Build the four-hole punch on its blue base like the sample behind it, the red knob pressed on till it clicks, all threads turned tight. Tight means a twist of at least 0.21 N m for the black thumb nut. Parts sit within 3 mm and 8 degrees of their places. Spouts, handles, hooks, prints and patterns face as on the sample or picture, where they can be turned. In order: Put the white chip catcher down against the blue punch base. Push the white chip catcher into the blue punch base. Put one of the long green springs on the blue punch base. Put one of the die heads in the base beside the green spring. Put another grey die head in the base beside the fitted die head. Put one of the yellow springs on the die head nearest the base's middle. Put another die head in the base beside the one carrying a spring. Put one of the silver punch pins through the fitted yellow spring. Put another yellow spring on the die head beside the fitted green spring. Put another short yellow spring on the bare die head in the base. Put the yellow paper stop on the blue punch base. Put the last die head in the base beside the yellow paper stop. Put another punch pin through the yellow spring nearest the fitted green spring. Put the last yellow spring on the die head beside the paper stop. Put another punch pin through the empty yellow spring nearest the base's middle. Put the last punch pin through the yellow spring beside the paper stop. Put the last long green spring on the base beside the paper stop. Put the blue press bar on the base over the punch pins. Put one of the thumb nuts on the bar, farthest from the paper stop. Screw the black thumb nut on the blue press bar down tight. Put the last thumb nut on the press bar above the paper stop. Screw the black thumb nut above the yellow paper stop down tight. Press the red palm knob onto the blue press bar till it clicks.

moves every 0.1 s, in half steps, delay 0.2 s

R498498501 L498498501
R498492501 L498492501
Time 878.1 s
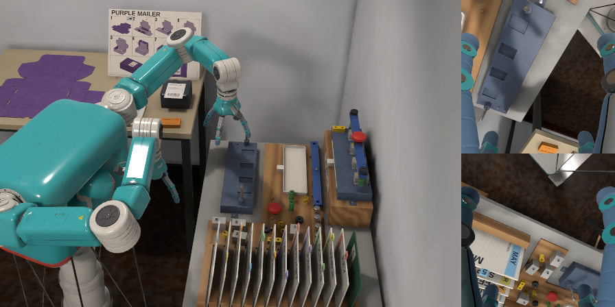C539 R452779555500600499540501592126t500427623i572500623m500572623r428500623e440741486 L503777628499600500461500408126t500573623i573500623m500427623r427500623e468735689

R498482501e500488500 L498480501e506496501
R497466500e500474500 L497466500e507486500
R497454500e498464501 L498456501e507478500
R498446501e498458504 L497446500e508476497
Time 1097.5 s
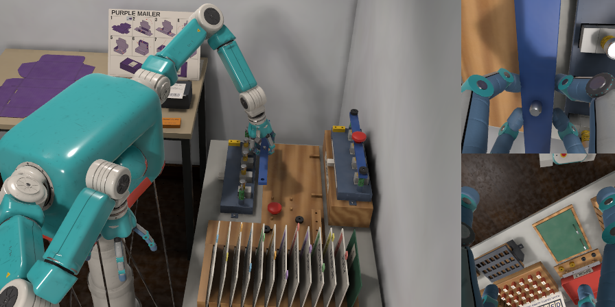C539 R443749473499600500598501519126t500427623i572500623m500572623r428500623e409728419 L536816652521598499426515435037t500525622i525500622m500475622r475500622e486711685

Li467502480r534502479
Li467502480r534502479
Li467502480r534502479
Li467502480r534502479
Li467502480r534502479
L493496500i467502480r534502479
L481496502501500502500i467502480r534502479
L462496503502498506500i467502480m499533480r534502479
L441496504502498509500i467502480m499533480r534502479
L436496505502500509500i467502480m499533480r534502479
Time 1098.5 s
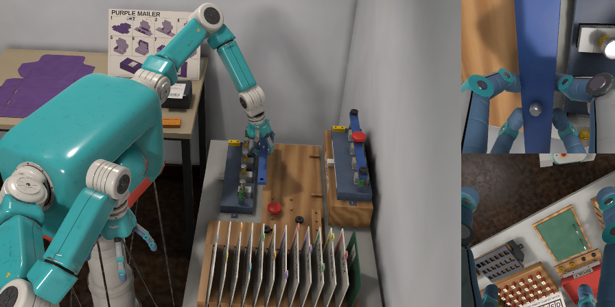C539 R443749473499600500598501519126t500427623i572500623m500572623r428500623e409728419 L534816652520598499425515435037t500525622i525500622m500475622r475500622e486709685

L447496502502500506500i467502480m499533480r534502479
L461502504i467502480m499533480r534502479
L476508501498500501500i467502480m499533480r534502479
L486514501i467502480m499533480r534502479
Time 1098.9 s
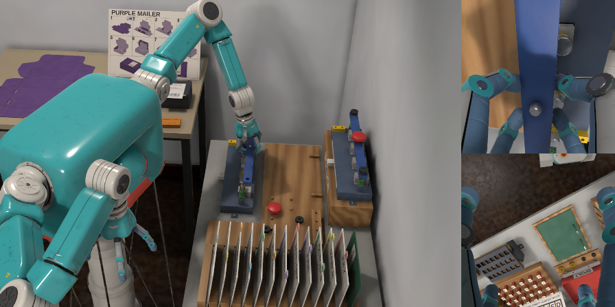C539 R443749473499600500598501519126t500427623i572500623m500572623r428500623e409728419 L521816653515599501425512435037t500525622i525500622m500475622r475500622e485703683

L493518500i467502480m499533480r534502479
L498520501i467502480m499533480r534502479
L500520500i467502480m499533480r534502479
L500518500i467502480m499533480r534502479
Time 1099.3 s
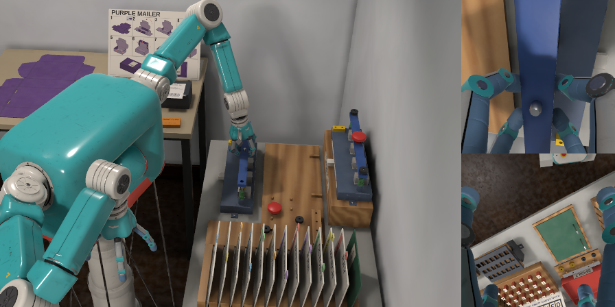C539 R443749473499600500598501519126t500427623i572500623m500572623r428500623e409728419 L519820653514599500425511435037t500525622i525500622m500475622r475500622e485708685

L500516500i467502480m499533480r534502479
L499510498i467503480m499533479r534502478
L499502498i467503480m499533479r534503478
Li467503480m499533479r534503478
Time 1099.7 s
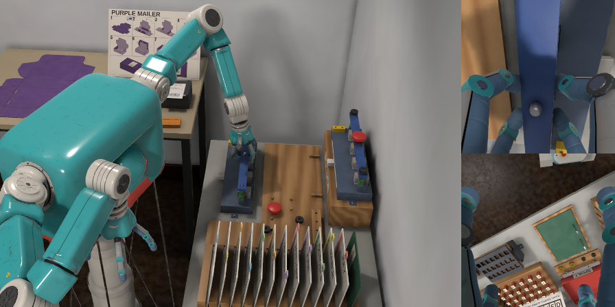C539 R443749473499600500598501519126t500427623i572500623m500572623r428500623e409728419 L519825653514599500425511435037t500525622i525500622m500475622r475500622e485713686

Li467503480m499533480r534503478
Li467503480m499533480r534503478
L499498498t500486494i482502492m499519492r519502491
Lt500501500i499500500m500501500r501500500
Lt500501500i501500500m500499500r499500500
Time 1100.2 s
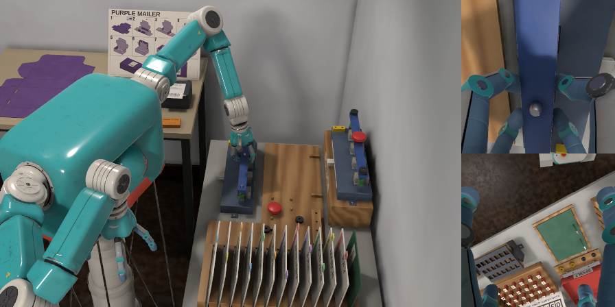C539 R443749473499600500598501519126t500427623i572500623m500572623r428500623e409728419 L519825653514599500425511435037t500526622i525500622m500475622r475500622e485713686

Lt500502500i502500500m500498500r498500500
Lt500503500i503500500m500497500r498500500
Lt500505500i506500500m500494500r495500500
Lt500506500i507500500m500493500r494500500
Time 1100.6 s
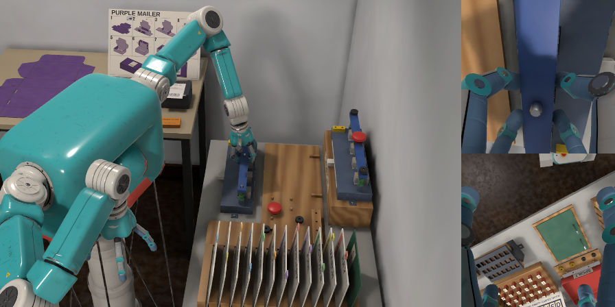C539 R443749473499600500598501519126t500427623i572500623m500572623r428500623e409728419 L519825653514599500425511435044t500529623i528500622m500472622r471500622e485713686

Li505500501
Lm500498501
hold
hold
Lt500500501r500500501
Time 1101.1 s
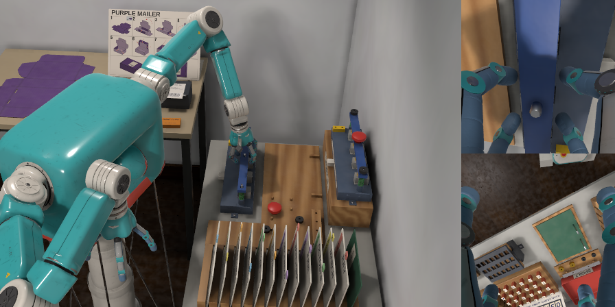C539 R443749473499600500598501519126t500427623i572500623m500572623r428500623e409728419 L519825653514599500425511435056t500535623i535500623m500466623r465500623e485713686

hold
L498496501
L498490501
L498480501
L500462497500502500500
L503444490500504500500
L505446474501512502500t500494500i495500500m500505500r506500500
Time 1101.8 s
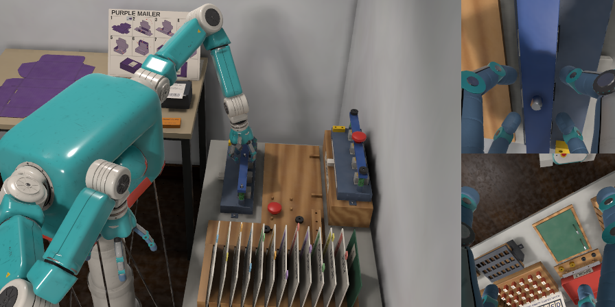C539 R443749473499600500598501519126t500427623i572500623m500572623r428500623e409728419 L519821653514599500425511435056t500535624i535500623m500466623r465500623e485708685

L510468453502524503500
L514488439501532504500t500494500i495500500m500505500r506500500
L515502434501534504500t500495500i495500500m500506500r506500500
L517506432501534504500t500498500i497500500m500502500r502500500
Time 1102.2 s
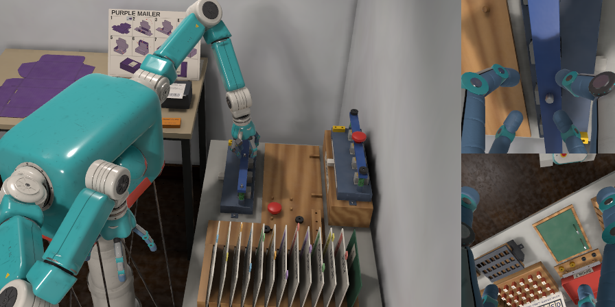C539 R443749473499600500598501519126t500427623i572500623m500572623r428500623e409728419 L521814643512599499415510448046t500529624i530500623m500470623r471500623e486707684

L517508432502536503500t500492497i489500496m500511496r511500496
L517508432502536503500t500499500i498500500m500502500r502500500
L517508432502534503500t500494498i492500498m500508497r509500497e535584484
L517508432502534503500t500502501i503500502m500497502r497500502
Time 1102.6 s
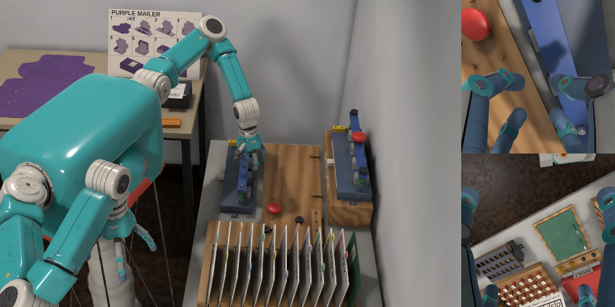C539 R443749473499600500598501519126t500427623i572500623m500572623r428500623e409728419 L525816628508600497404507473032t500523622i523500621m500478622r478500622e490728686

L517508430504534502500m500497501r497500501
L516508431504534502500i504500501
L515508434502534503500
L515508434502534503500
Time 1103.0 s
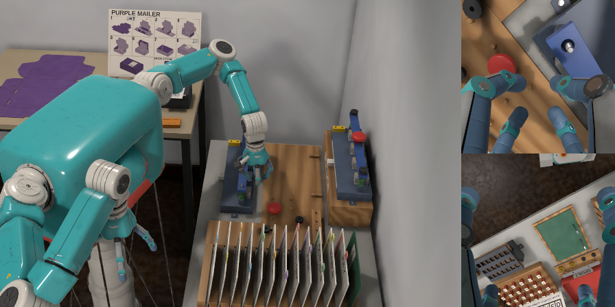C539 R443749473499600500598501519126t500427623i572500623m500572623r428500623e409729419 L529818613505600498400505500036t500525623i525500623m500476623r476500623e500745678

L514508432502534503500r499500500
L516508431502536503500
L516508431502536503500
L514518439503530500500
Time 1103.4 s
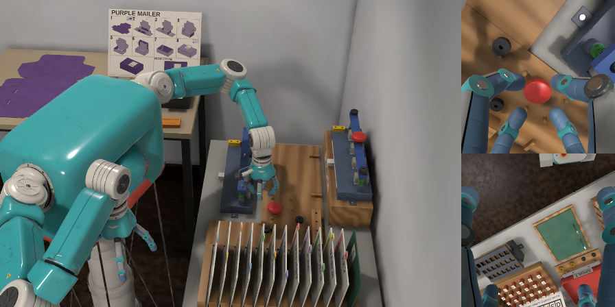C539 R443749473499600500598501519126t500427623i572500623m500572623r428500623e409729419 L532821598502600499404502527037t500525623i525500623m500475623r475500623e508755666

L511532452503524500500
L506536468501516502500
L502530486500508500500
L500518497
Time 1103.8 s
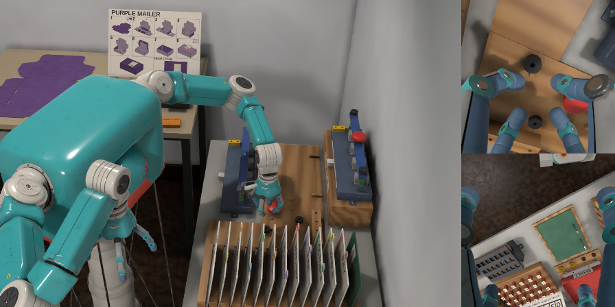C539 R443749473499600500598501519126t500427623i572500623m500572623r428500623e409729419 L535827587500600501410500544037t500525623i525500623m500475623r475500623e513762655

L498508501
hold
hold
L498496501
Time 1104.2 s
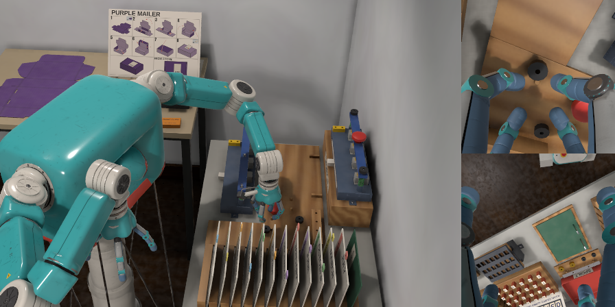C539 R443749473499600500598501519126t500427623i572500623m500572623r428500623e409729419 L535830586501600500411501545037t500525623i525500623m500475623r475500623e513763654

hold
hold
hold
L498496501
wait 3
Le506482498
Le516462495
Le522452493
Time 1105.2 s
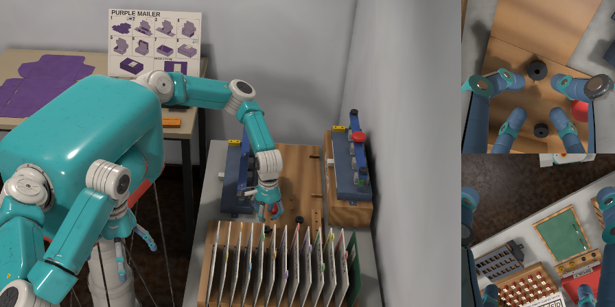C539 R443749473499600500598501519126t500427623i572500623m500572623r428500623e409729419 L535830586501600500411501545037t500525623i525500623m500475623r475500623e513762654

L497498500e522450493
Le522450489
Le520452487
Le519452486
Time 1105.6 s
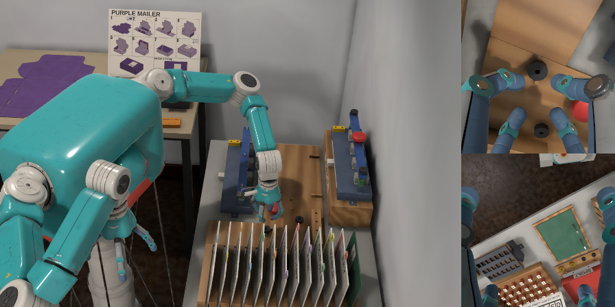C539 R443749473499600500598501519126t500427623i572500623m500572623r428500623e409728419 L535830586501600501411501545037t500525623i525500623m500475623r475500623e518751652

Le518454481
Le516458481
Le514458479
Le515456474
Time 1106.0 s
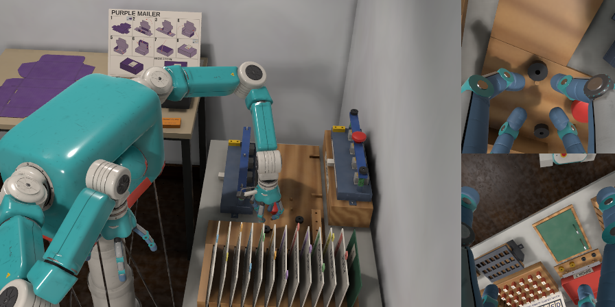C539 R443749473499600500598501519126t500427623i572500623m500572623r428500623e409729419 L535830586501600501411501545037t500525623i525500623m500475623r475500623e522741648

Le514456472
Le511466474
hold
hold
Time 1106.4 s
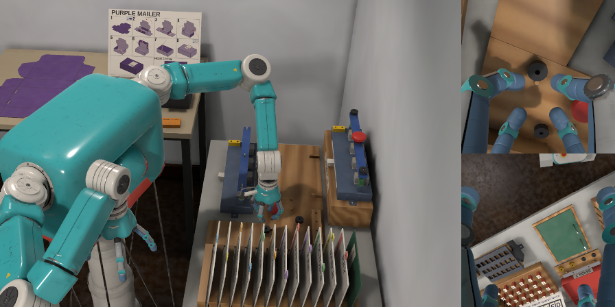C539 R443749473499600500598501519126t500427623i572500623m500572623r428500623e409729419 L535829586501600500411501545037t500525623i525500623m500475623r475500623e525731643

hold
hold
hold
L500508500
L500520500498502501500
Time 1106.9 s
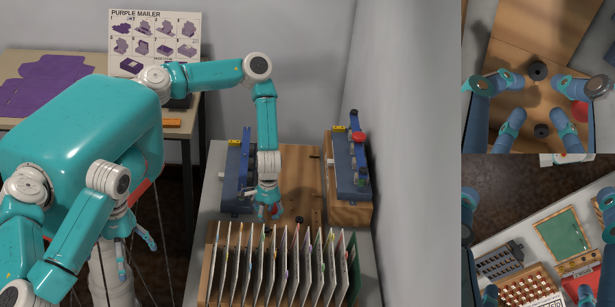C539 R443749473499600500598501519126t500427623i572500623m500572623r428500623e409729419 L535830586501600501411500545037t500525623i525500623m500475623r475500623e525731643

L501538502
L501552502
L498552501
L498544501t500496500i496500500m500504500r504500500
